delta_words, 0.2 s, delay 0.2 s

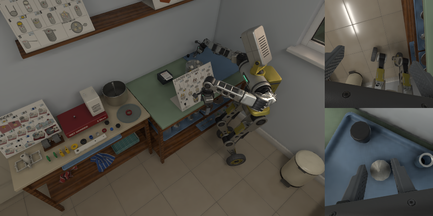R 325 1321 1893, -51 85 14, 25 -1 97, 40. L 249 988 843, 0 100 0, -12 0 99, 110. Base. Camera 2154, -2 76 64, 100 3 0

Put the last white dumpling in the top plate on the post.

R down 4 tipaway 0 close 6 L right 0 B500500500
